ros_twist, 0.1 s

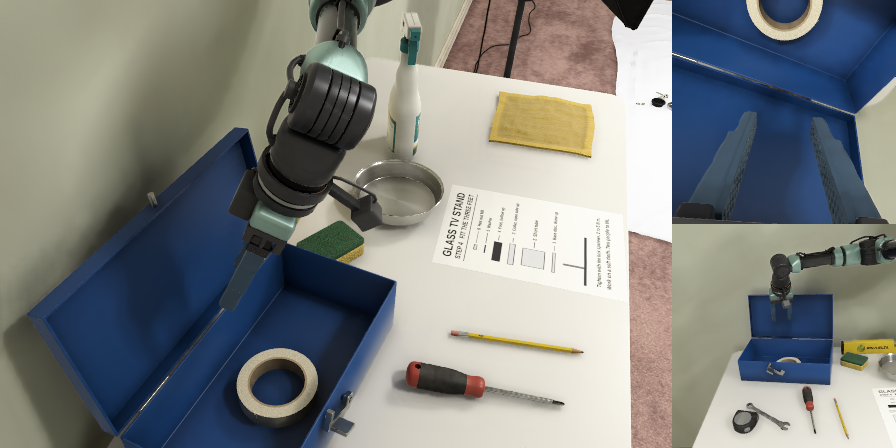R 600 49 220, 34 -26 -90, 64 77 2, 46. Camera 748 497 711, -39 -64 -67, -85 52 0

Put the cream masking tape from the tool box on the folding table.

twist: {linear: {x: -0.014, y: 0.099, z: -0.192}, angular: {x: 0.00, y: 0.01, z: -0.25}}
gripper: {position: 0.046}
